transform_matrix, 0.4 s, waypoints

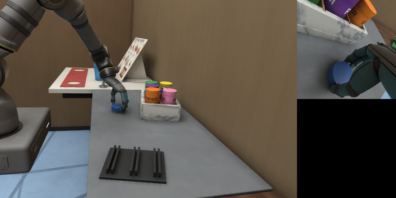R 421 183 19, 0 0 -100, 55 -83 0, 44, tips 13 10 104, 18 67 105, 3 67 105. Base. Camera 333 -606 293, 24 93 -29, 97 -23 7
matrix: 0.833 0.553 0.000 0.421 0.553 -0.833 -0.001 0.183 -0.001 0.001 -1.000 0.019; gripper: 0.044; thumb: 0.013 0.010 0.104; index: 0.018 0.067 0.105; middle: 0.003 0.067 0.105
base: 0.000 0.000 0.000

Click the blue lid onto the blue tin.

matrix: 0.834 0.552 -0.007 0.444 0.552 -0.834 0.001 0.181 -0.005 -0.005 -1.000 0.098; gripper: 0.029; thumb: 0.016 0.041 0.097; index: 0.017 0.047 0.101; middle: 0.004 0.056 0.102
